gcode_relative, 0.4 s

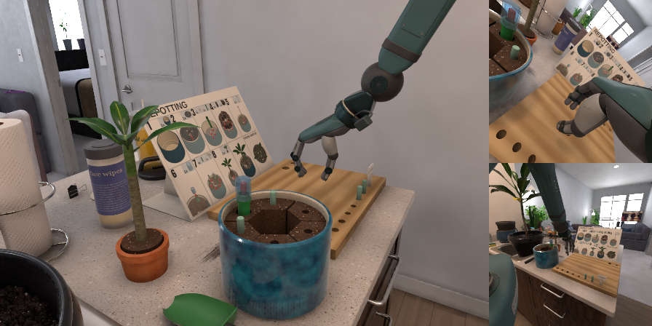R 479 274 1051, 3 3 -100, 86 51 4, 36, tips 15 22 124, 24 72 126, 6 73 126. Base. Camera -84 759 1358, 82 -45 -36, -49 -87 -3

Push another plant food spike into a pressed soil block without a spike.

G91 G1 X9.9 Y-87.5 Z-25.2 A-0.4 B0.7 C-9.6 S36.0
